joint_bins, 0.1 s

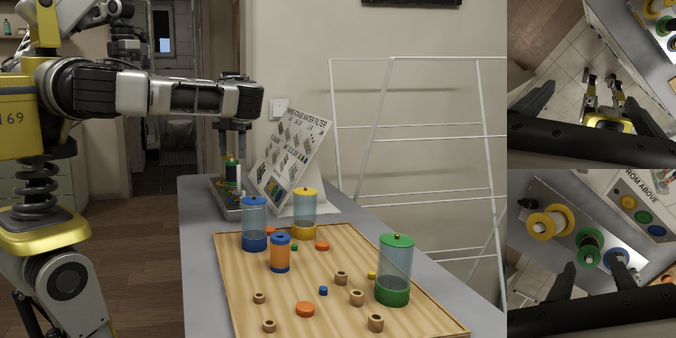R joints 84 20 -81 78 -98 95 40, 510 -78 154, 1 0 -100, 29 -96 0, 52. L joints 135 49 -100 117 127 -99 68, 320 180 361, 0 0 -100, 0 -100 0, 110. Torso joints 473. Base. Camera -294 -958 414, 69 68 -25, 70 -71 0

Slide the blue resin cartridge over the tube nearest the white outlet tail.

127 142 130 143 129 129 139 127 128 128 128 128 128 128 128 255 128 128 128 128
